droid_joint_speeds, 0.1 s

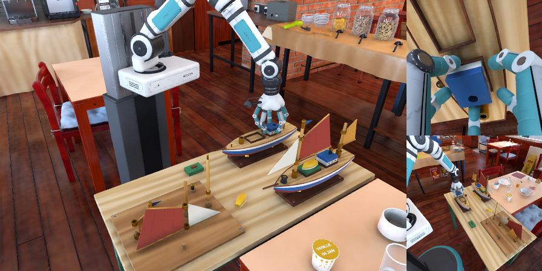R joints -21 39 101 1 35 -72, 584 206 100, 7 4 -100, -5 100 3, 67, tips 0 -42 146, 40 -13 147, 25 34 147, -25 34 146, -40 -13 147. Torso joints 697. Base. Camera 1147 -763 713, -60 61 -51, 72 70 -2

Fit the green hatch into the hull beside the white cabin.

[0.01, -0.11, 0.01, 0.00, 0.09, 0.00, 0.57, 0.000, 0.000, 0.000, 0.000, 0.000, 0.000, 0.000, 0.000, 0.000, 0.000, 0.000, 0.000, 0.000, 0.000, 0.000, 0.001, 0.000, 0.000, 0.00]
